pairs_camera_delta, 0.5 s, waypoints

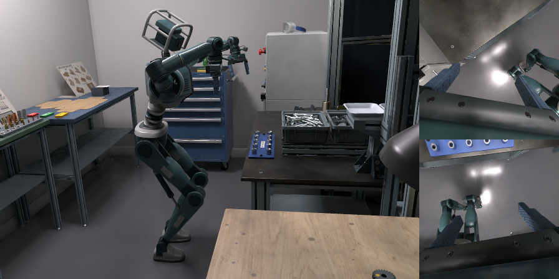R 31 -234 1762, 4 95 30, -4 30 -95, 110. L 194 -420 2393, 22 97 2, -84 20 -51, 110. Base. Camera 1410, -4 -95 -30

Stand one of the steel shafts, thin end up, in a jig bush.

R: position x=+0 y=+0 z=+0 | L: position x=+0 y=+0 z=+0 | base forward=+16 left=-43 turn_left=-1.1
